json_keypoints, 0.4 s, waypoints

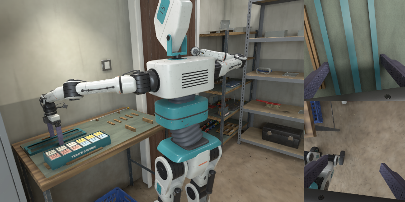R 288 -330 219, 0 0 -100, 0 -100 0, 128. L 476 611 25, 0 0 -100, -97 -24 0, 127. Base. Camera -762 660 566, 82 -49 -29, -52 -85 -6
{"right": {"points": [288.3, -330.3, 338.9, 288.3, -256.2, 219.0, 288.2, -404.2, 218.9]}, "left": {"points": [476.3, 611.0, 144.6, 405.3, 592.9, 24.6, 547.7, 628.7, 24.7]}, "base": [0.0, 0.0, 0.000]}

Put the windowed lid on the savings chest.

{"left": {"points": [476.8, 610.7, 149.2, 415.4, 595.1, 29.1, 538.5, 626.1, 29.3]}}
